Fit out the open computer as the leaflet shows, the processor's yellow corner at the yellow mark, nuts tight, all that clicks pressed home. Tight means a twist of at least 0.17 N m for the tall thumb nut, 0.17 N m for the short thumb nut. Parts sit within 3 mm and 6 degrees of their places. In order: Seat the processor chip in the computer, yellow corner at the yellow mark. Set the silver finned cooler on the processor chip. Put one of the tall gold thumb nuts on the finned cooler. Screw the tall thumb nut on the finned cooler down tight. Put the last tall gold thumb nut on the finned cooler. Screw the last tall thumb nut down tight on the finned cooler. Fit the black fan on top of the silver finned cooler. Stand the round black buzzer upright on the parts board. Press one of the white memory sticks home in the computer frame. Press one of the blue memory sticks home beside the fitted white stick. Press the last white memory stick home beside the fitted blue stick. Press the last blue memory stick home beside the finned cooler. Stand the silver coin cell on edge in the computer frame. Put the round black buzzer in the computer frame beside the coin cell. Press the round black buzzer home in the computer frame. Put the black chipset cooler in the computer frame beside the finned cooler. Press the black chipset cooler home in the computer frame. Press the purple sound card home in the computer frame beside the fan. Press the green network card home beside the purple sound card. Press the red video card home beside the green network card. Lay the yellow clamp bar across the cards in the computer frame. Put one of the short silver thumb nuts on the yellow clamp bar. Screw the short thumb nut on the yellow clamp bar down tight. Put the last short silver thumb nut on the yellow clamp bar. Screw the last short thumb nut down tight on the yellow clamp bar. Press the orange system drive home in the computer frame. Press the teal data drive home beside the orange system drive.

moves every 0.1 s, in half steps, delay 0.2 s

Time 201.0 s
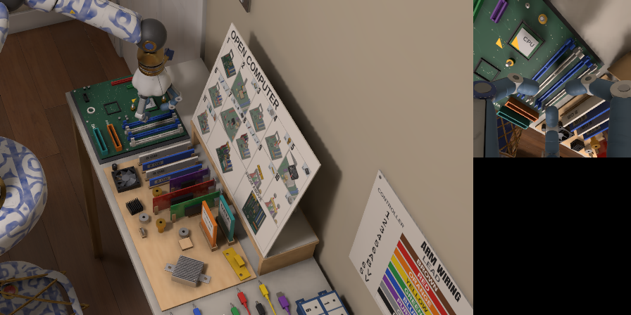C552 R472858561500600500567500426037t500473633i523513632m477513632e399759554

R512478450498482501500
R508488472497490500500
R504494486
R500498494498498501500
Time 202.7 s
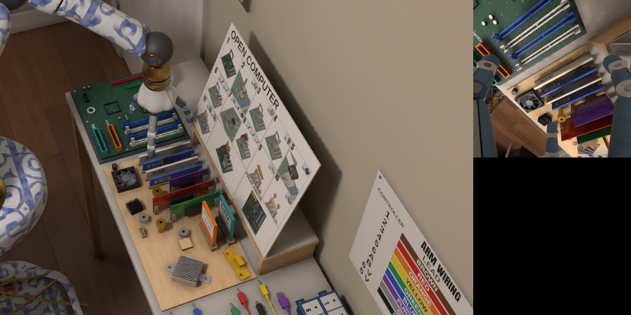C552 R476851546500600499580500440142t500419647i570541647m430540647e402753547

R504478483500492500500t500505500i498498500m502499500e498492491
R511486451500482500500t500511500i493496500m507496500e510488481
R519498421500470500500t500512500i490494500m510494500e531482468
R526506401500462500500t500510500i491495500m510495500e541482459
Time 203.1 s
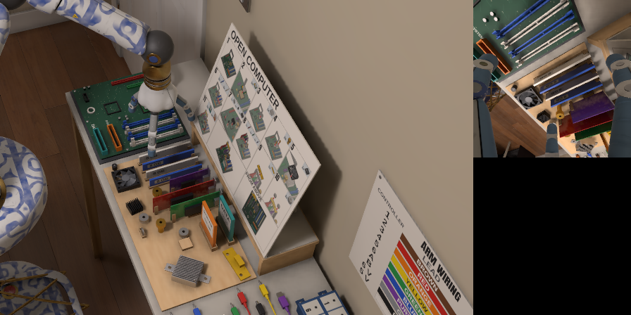C552 R476848543500600500583500444142t500421647i570540647m431540647e403751545

R526510398500460500500t500507500i491495500m509495500e547486457
R526510396500460500500t500505500i491495500m509495500
R526510396500460500500t500505500i491495500m509494500
R526510396499460498500t500505500i491495500m509495500
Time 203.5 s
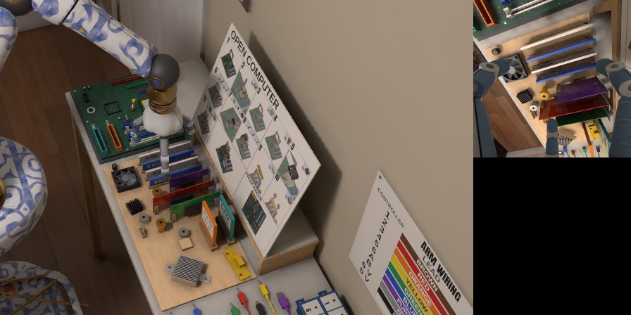C552 R482850523500600500595500468117t500434647i558533647m443533647e413748536

R524508397499460498500t500507500i491495500m509495500
R526508396499460498500t500507500i491494500m510495500e547504451
R526510396497460500500t500508500i492495500m504498500e549510452
R526512398498460501500t500508500i496498500m504498500e549510447
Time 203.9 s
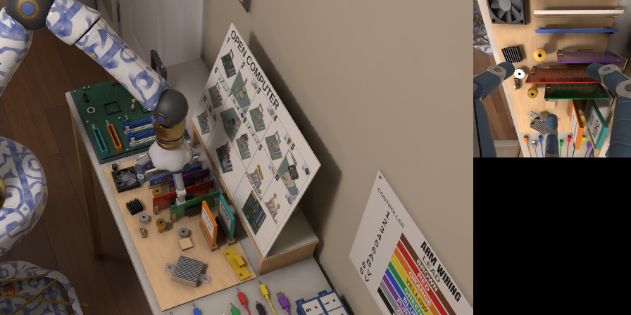C552 R487852500500600500600500498096t500441647i547527647m453527647e424747524

R526510396500460500500t500508500i497498500m503498500e547512441
R526512396499460498500t500497500m502499500e545514439
R524516400499462498500t500502500i492495499m508495499e543518439
R519530418499468498500t500504500i499500500m501499500e542524448
